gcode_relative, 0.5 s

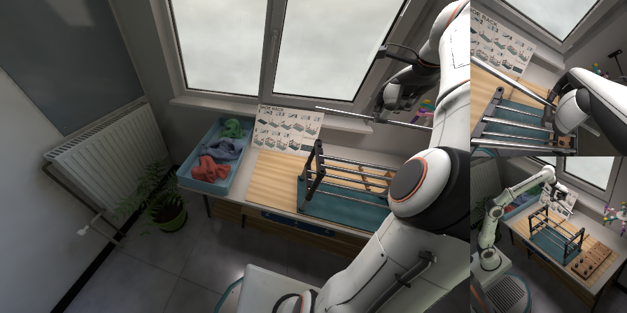R 650 -159 436, -18 2 -98, 95 -26 -18, 0, tips 24 52 154, 26 82 155, 9 64 89, -15 61 80, -31 59 72. Base. Camera 21 180 731, 70 22 -68, 29 -96 0

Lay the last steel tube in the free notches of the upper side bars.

G91 G1 X-6.0 Y-56.1 Z-61.1 A1.2 B1.2 C11.3 S0.0
